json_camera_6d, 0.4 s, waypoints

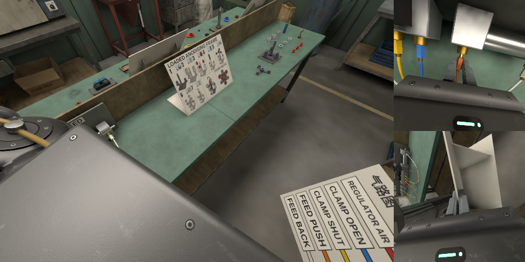R 467 274 321, -48 13 86, 86 22 45, 3. L -522 135 733, -16 43 89, 70 -59 41, 15. Base. Head 33 55. Camera 740, 0 -57 -82
{"right": {"position": [0.467, 0.274, 0.321], "rotation": [0.133, -0.965, 0.224, 0.865, 0.223, 0.450], "gripper": 0.003}, "left": {"position": [-0.522, 0.135, 0.733], "rotation": [-0.701, -0.682, 0.208, 0.696, -0.589, 0.410], "gripper": 0.015}, "base": [0.000, 0.000, 0.000], "head": [0.574, 0.961]}

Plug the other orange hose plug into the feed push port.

{"right": {"position": [0.466, 0.273, 0.321], "rotation": [0.135, -0.965, 0.225, 0.862, 0.226, 0.453], "gripper": 0.000}, "left": {"position": [-0.536, 0.125, 0.740], "rotation": [-0.701, -0.691, 0.180, 0.691, -0.593, 0.413], "gripper": 0.000}, "base": [0.000, 0.000, 0.000], "head": [0.573, 0.961]}
